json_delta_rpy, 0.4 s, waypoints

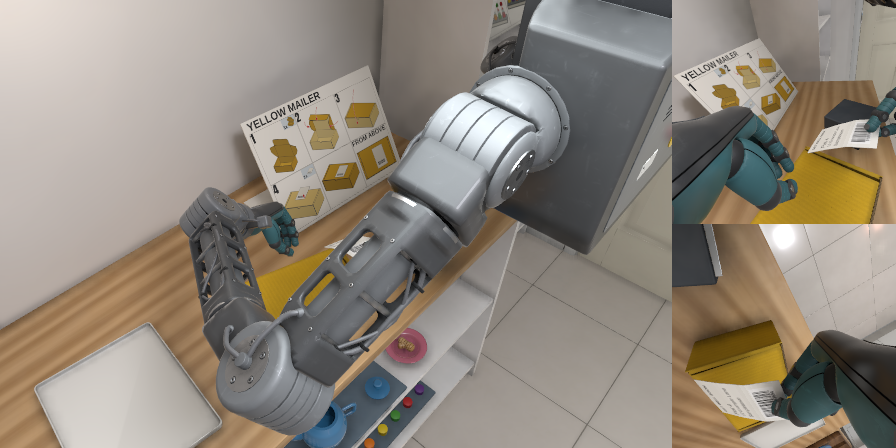R 285 118 1040, 78 55 -29, -48 24 -85, 0, tips 16 40 124, 18 51 125, 6 45 63, -10 43 56. L 391 233 1059, -30 -28 -91, -56 82 -6, 9, tips 16 -36 123, 21 -59 124, 4 -61 124, -12 -63 122. Base. Camera -186 700 1794, 51 -53 -68, -72 -69 -1

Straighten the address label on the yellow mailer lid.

{"right": {"position": {"x": 30.4, "y": 61.6, "z": -12.8}, "rotation": {"roll": -4.0, "pitch": 0.6, "yaw": -2.4}, "thumb": {"thumb_x": 2.0, "thumb_y": 10.0, "thumb_z": -4.0}, "index": {"index_x": 1.0, "index_y": -10.0, "index_z": -4.0}, "middle": {"middle_x": 0.0, "middle_y": 0.1, "middle_z": 0.0}, "ring": {"ring_x": 0.0, "ring_y": 0.0, "ring_z": -0.1}}, "left": {"position": {"x": 23.5, "y": -26.3, "z": -19.3}, "rotation": {"roll": 6.3, "pitch": -9.9, "yaw": -14.2}, "grip": 0.17, "thumb": {"thumb_x": -0.3, "thumb_y": 4.2, "thumb_z": 0.8}, "index": {"index_x": 0.3, "index_y": -3.1, "index_z": 0.6}, "middle": {"middle_x": 0.0, "middle_y": -2.2, "middle_z": 0.5}, "ring": {"ring_x": 0.0, "ring_y": 0.1, "ring_z": 0.0}}, "base": {"forward": -0.2, "left": 0.0, "turn_left": 0.0}}
